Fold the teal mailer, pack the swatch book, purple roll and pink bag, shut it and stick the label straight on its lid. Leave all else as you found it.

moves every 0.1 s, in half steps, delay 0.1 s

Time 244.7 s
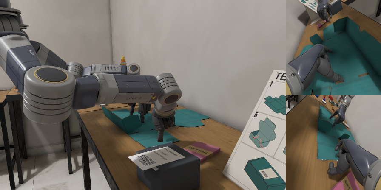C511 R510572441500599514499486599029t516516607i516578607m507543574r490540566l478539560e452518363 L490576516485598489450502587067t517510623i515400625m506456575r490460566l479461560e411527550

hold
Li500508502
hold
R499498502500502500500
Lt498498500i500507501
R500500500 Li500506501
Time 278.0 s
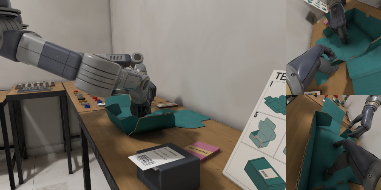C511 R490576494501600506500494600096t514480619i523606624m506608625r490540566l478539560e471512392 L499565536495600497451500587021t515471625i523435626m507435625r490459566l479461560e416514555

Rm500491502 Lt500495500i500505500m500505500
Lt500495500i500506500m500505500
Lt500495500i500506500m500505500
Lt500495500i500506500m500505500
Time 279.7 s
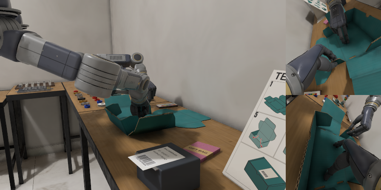C511 R490576494501600506500494600096t514480619i523606624m506607625r490540566l478539560e471513392 L499566536495600497451500587000t515460624i524447626m507446625r490459559l479460553e416514555

hold
Lr500499498
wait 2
R495528492m500489503 L493496497507500488500
R495530492 L486494492514500475500
L481492493515500472500
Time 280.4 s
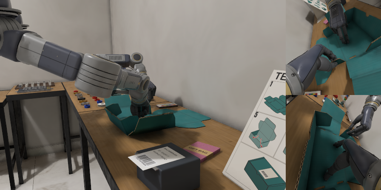C511 R490577494501600507500493600096t515480618i523606624m507607625r490540566l478539560e471513392 L498565536499600499451500587000t515460624i524448626m507446625r490458556l478459551e413516556

L481494493515500472500e442530529
L480494490516500470500
L480496490516500470500t503486494r499499499l500499499
R495530490 L478496490518500470500
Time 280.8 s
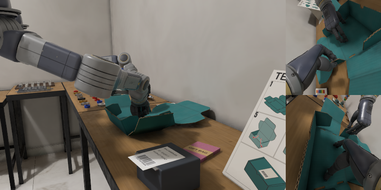C511 R490577494501600507500493600096t514479618i523606624m507606625r490540566l478539560e471513392 L495564535521597512451500587000t515460624i524448626m507446625r490458556l478459551e399523563

L478498490518502470500
L478498490516502470500
L478500490516500470500e446534496
L476502489518500470500
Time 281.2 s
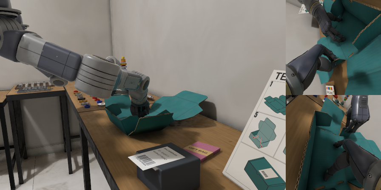C511 R490577494501600507500493600096t514479618i523606624m507607625r490540566l478539560e471513392 L492563534543587524451500587000t515460624i524448626m507446625r490457555l478458551e387531563

Rm499489503 L476504489517500472500
L475506488514500475500
L472506485512500481500
Rt500504502 L470510484
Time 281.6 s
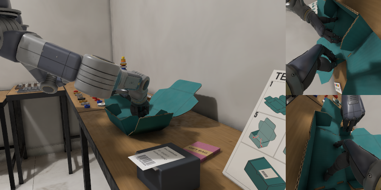C511 R490577494501600507500493600096t514479618i523606624m507607625r490540566l478539560e471513392 L488564532560573533451501587000t515460624i524447626m507446625r490457555l478458551e375540560

L469512486499500504500
L470516489492500516500
Rt501504502m498489503 L475518488488502525500
L480520490487502529500
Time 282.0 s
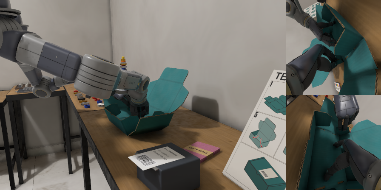C511 R490577494501600507499493600096t514479618i523606624m507606625r490540566l478539560e471513392 L483565529562571534451501587000t515461624i524447626m507447625r490457555l478458551e369543557

L483522494487500529500t505485495
Rt502504502m498489503 L491516496490500520500
hold
hold
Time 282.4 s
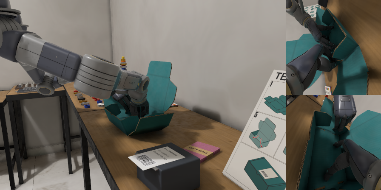C511 R490577494501600507499493600096t514479618i523606624m507606625r490540566l478539560e471513392 L479568527548584526451501587000t514461624i524448625m507447624r490457555l478458551e373540559

Rm497489503 L494516498t506481493i498508496m499508496r500500501
L491522496t507473488i497512495m498512494l501500501
L489524496t508470486i497513494m498513493
L490526498
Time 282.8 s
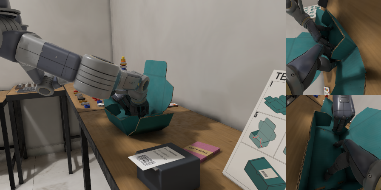C511 R490577494501600507499493600096t514480618i523606624m507606625r490540566l478539560e471513392 L478570527547584526451501587000t514460624i524448625m506447624r490457556l478458551e372541559

L492526499m501512494r500500499
L494528500
Rt503503502 L495530502
L497530503
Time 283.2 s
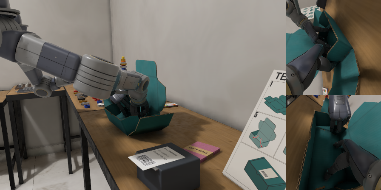C511 R490577494501600507499493600096t513480618i523606624m506607625r490540566l478539560e471513392 L477572526548584526452501587000t512461624i525450625m501448624r490457556l478458551e370543557

L497530503t507470486l500500499
hold
hold
Rm498488503
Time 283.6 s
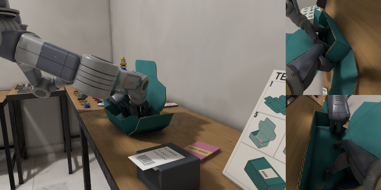C511 R490577494501600507499493600096t513480618i523606624m506607625r490540566l478539560e471513392 L477573525549583526451502587000t510460624i525450625m501447624r490457556l478458551e369544556

R498526493t504503502
R498500493e509480505
R498468493e513464501
R498430495t502502502e515448495
R496402494497500501500t499503502m501505498e513442488
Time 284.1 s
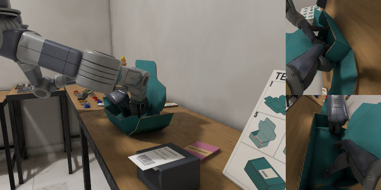C511 R490572493500600503499497600096t517483620i523606624m504596628r490540566l478539560e472510392 L477573525548584526451502587000t509460624i525450625m501447624r490457556l478458550e369544556

R492406482505494504500t498504502m502510497e502460473
R490426470511484511500m502509498e487498461
R489466451521474519500t499502501e469546452
R489504434530466522500e454578453
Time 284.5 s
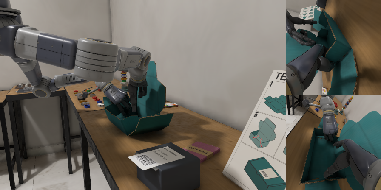C511 R488554488495599509491491599096t515487622i523606624m506605626r490540566l478539560e472503386 L477573525548584526451502587000t509460624i525450625m501447624r490457556l478458550e369544556

R488522429534462524500
R488524431534462524500
R489522444529468520500
R492518459520476516500
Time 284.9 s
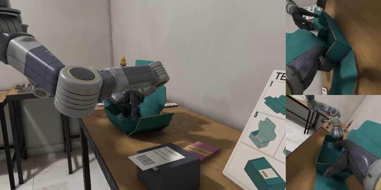C511 R484557473473592528469464588096t515487623i523606624m506606626r490540566l478539560e463519378 L477573525548584526451501587000t509460624i525450625m501447624r490457556l478458550e369543556

R495512479509486510500
R498506493503494503500
hold
hold
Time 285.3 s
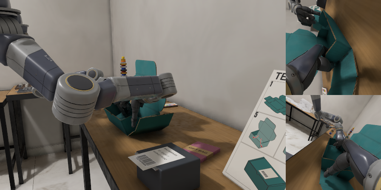C511 R483559469465588532464456582096t515487623i523606624m506606626r490540566l478539560e461523379 L477573525548584526451502587000t509460624i525450625m501447624r490457556l478458550e369543556

R499500502
hold
Rt505503501i500502499m500501500
Rt534525502i501508497m500509498r500500505l500500501
Rt557555489i502523487m499519495r499507531l499500516
Rt551580468i503529480m498532488r494547553l493522540
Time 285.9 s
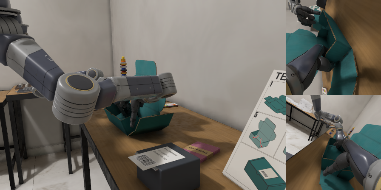C511 R483559469465588532464456582096t527494625i524609623m506609625r490540568l478539560e461523379 L477573525548584526451502587000t509460624i525450625m501447624r490457556l478458550e369543556

Rt513586454i502525479m498531485r494592532l483566535
Rt486562463m499522486r494590500l482580506
Rt479531482i500507493m500513489r496551481l487553488
Rt486511495i500503497m500507492l498518488
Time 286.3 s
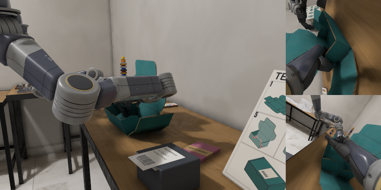C511 R483559469465588532464456582043t577583585i526639602m505643612r485609620l466584605e461523379 L477573525548584526451502587000t509460624i525450625m501447624r490457556l478458550e369543556

Rt492504499r499508492l500507493
R497512507m500502498
R495534519t497501500r500504496e501510513
R495548526t499501499e501514520
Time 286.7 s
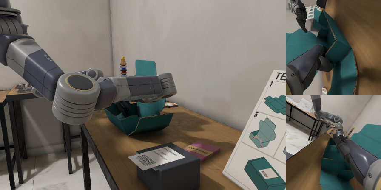C511 R483560470465588532464456582030t556603575i526643597m505653602r482643599l460622587e461524380 L477573525548584526451502587000t509460624i525450625m501447624r490457556l478458550e369543556

R493550523r500501499e499518521
R496548516e497518518
R499546508e496514516
R503540503
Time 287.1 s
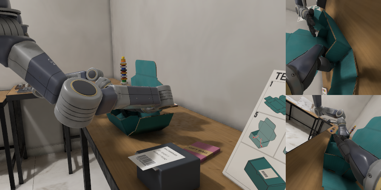C511 R482570474465588532464456582030t555604575i526643597m505654602r482645597l460622586e461527384 L477573525548584526451502587000t509460624i525450625m501447624r490457556l478458550e369544556

R507530503
R512520507
R516514508
R516514508
